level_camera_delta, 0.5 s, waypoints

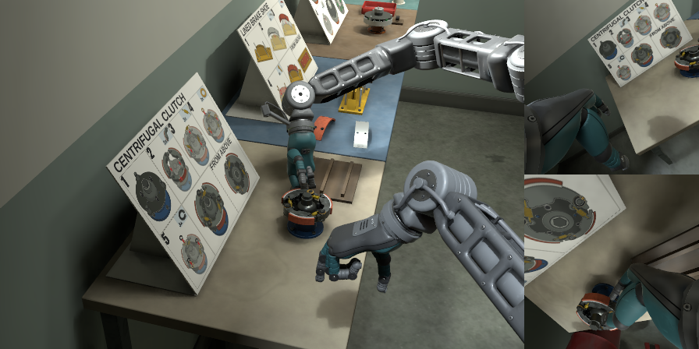R 92 735 1078, 10 12 -99, -1 99 12, 15, tips 15 25 124, 15 68 125, 6 43 74, -10 41 66. L 143 643 686, 0 100 0, 97 0 -24, 56, tips 15 2 124, 15 -95 126, 6 -44 74, -10 -40 66. Base. Camera 802, 0 55 84, 100 -1 0

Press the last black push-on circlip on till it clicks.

R499496505501500501503t500491500i501500499m500500500r500500500 L499500501500500500501t500500500m500500500r500500500 B500500500
